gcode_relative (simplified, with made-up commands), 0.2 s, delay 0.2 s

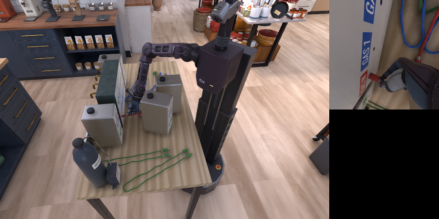R 414 -389 932, 93 33 -15, -11 -13 -99, 0, tips 10 33 104, 13 47 106, 6 38 53, -8 35 47, -18 35 43. Base. Camera 840 368 1830, -51 -48 -71, -69 73 0

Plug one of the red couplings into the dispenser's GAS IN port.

G91 G1 X2.6 Y-2.4 Z0.2
